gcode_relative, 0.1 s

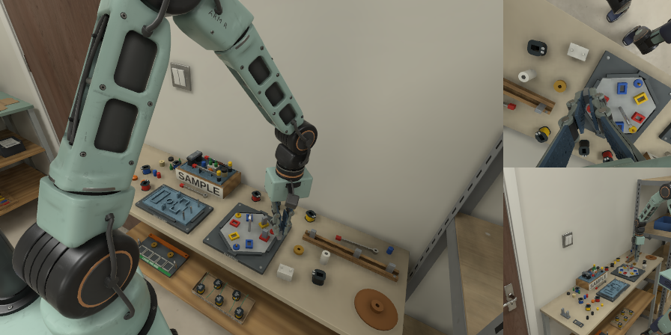R 443 19 946, 1 0 -100, -91 41 -1, 9. Base. Camera 58 -297 1467, 54 63 -56, 78 -62 6

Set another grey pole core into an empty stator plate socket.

G91 G1 X-14.4 Y14.4 Z-7.0 A0.0 B0.0 C-3.9 S0.0
